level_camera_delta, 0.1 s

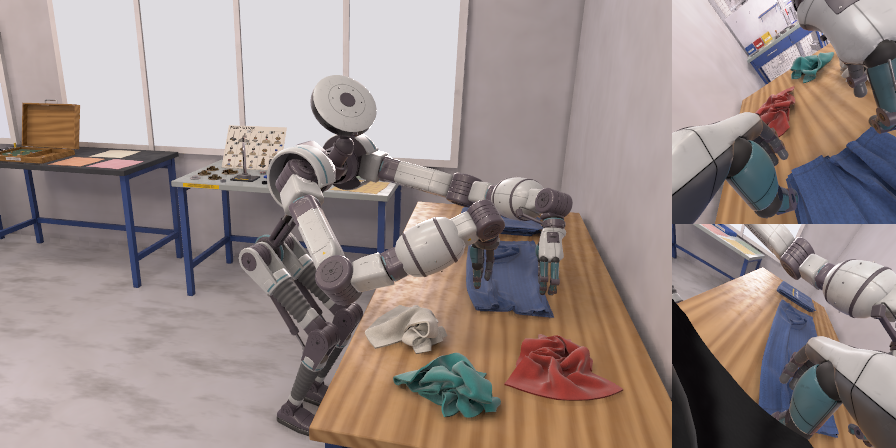R 435 680 1552, 0 100 0, 43 0 90, 50, tips 21 23 153, 30 94 155, 6 93 155. L 624 694 1534, 0 100 0, 19 0 98, 50, tips 21 -23 153, 30 -93 154, 6 -93 154. Base. Camera 1587, 0 31 95, 100 0 0

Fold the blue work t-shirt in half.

R510521511500488500501t500500500i500500500m500500500 L497517499500505500501t500500500i500500500m500500500 B500500500
